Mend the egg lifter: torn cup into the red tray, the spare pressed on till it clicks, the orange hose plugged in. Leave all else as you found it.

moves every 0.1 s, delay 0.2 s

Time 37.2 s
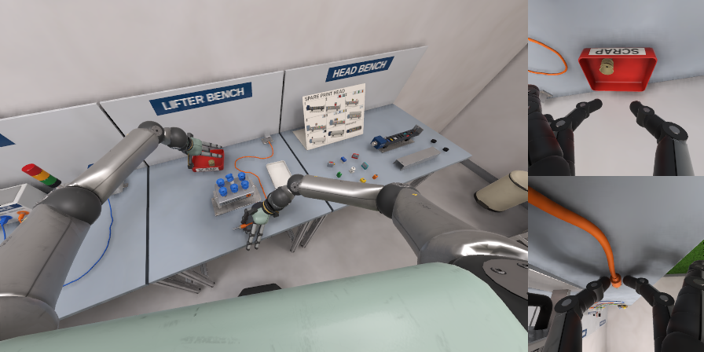C553 R481685323437576483531505405017t500483645i523601631m500517646r477603629e589602306 L422649404500583556400500500040t500530645i523398629m500472646r477402634e396585291

Rt500501500m500499500
Rt500514493i500499500m500478490r500497502
Rt500526484i500497503m500460475r500495505
Rt500534476i500494505m500451462r500494505
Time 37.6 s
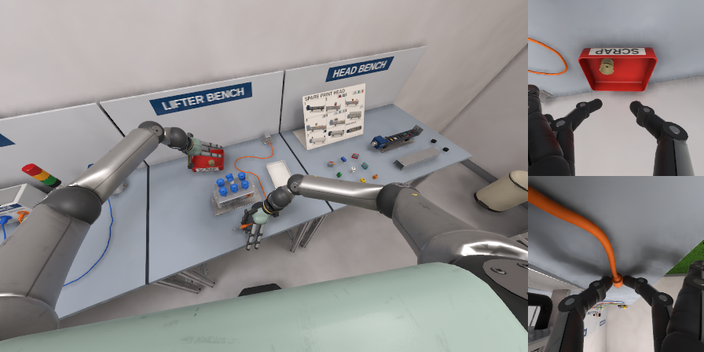C553 R481685323437576484531505405013t500486645i523601631m500517646r477602629e589602306 L422649404500583556400500500040t500530645i523398629m500472646r477402634e396585291

R501501498t500533478i500494505m500452463r500494505
R501493498500502500500i500494505r500494505
R502484498499505500500t500531479i500494504r500493505
R502477498498512501500t500529481m500454466r500493505
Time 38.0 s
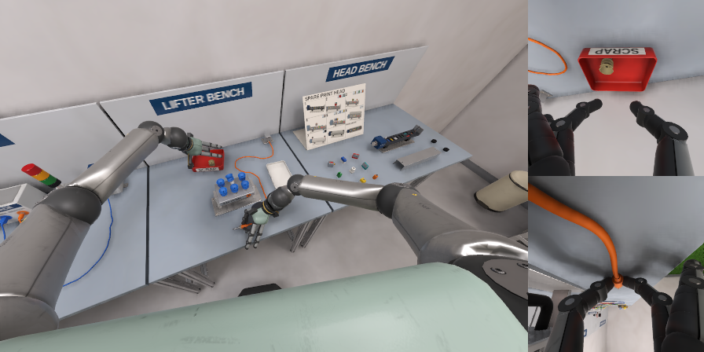C553 R481685323437576484530505405008t500489643i523594636m500515645r477596635e589602305 L422649403500583556400500500040t500530645i523398629m500472646r477402634e396585291

R503476496496520502500t500525485i500495503m500459474r500493504
R506477494494525502500t500520490i500493504m500466482r500493504
R509479494494527502500t500514494i500493504m500474488r500493504
R511483494494528502500r500494503
